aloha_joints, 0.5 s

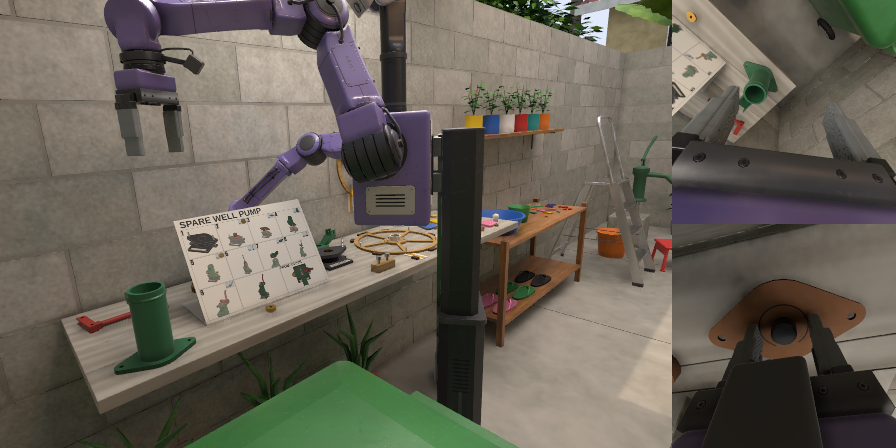R joints 93 10 30 54 -27 -58 72, 612 -198 819, -1 0 -100, -56 -83 1, 54. L joints 163 -16 -43 97 54 -98 -13, 425 405 1273, 0 0 -100, 0 100 0, 94. Torso joints 823. Base. Camera -51 998 1282, 25 -94 -23, -97 -24 -5
[2.846, -0.288, -0.744, 1.697, 0.935, -1.711, -0.235, 1.00, 1.630, 0.177, 0.526, 0.934, -0.474, -1.008, 1.262, 0.57, 0.823, 0.000, 0.000, 0.000]

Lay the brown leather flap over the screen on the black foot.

[2.846, -0.287, -0.744, 1.696, 0.935, -1.711, -0.235, 1.00, 1.628, 0.176, 0.526, 0.930, -0.474, -1.008, 1.261, 0.12, 0.823, 0.000, 0.000, 0.000]
